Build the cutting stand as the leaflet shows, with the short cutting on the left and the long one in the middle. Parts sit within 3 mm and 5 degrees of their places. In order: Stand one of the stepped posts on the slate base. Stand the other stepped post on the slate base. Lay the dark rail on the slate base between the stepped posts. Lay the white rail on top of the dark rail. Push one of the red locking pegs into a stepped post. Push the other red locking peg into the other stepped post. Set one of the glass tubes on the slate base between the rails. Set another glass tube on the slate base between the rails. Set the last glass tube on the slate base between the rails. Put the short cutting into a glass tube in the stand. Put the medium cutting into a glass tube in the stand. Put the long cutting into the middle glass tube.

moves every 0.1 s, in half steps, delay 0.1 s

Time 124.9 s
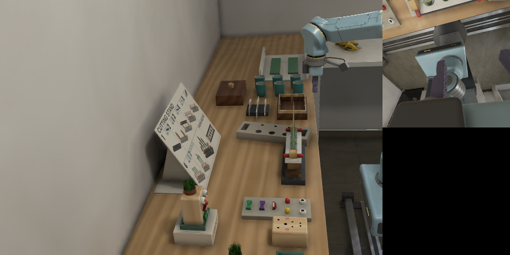C527 R591655607499600500522500598072e657595558

hold
hold
hold
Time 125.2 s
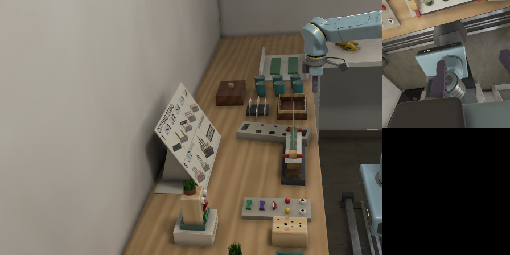C527 R591655607499600500522500598072e657595558

done
